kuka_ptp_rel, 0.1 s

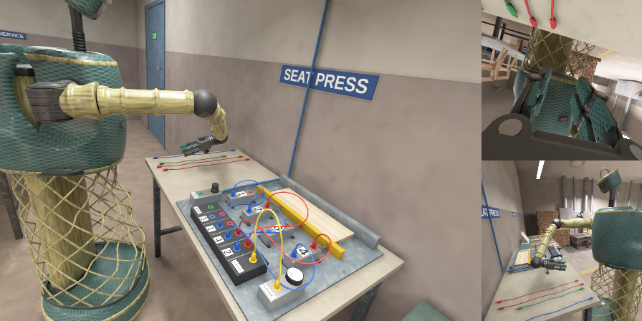R joints 96 -14 55 78 -19 -105 47, 443 231 145, -84 -45 -32, 47 -88 1, 42. Torso joints 718. Base. Camera 688 -1067 649, 6 92 -38, 99 -1 12

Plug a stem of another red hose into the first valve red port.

PTP_REL {A1 -1.34, A2 -1.56, A3 -0.46, A4 -0.92, A5 0.05, A6 -0.36, A7 0.19}
SET_torso({t1 -4.3})
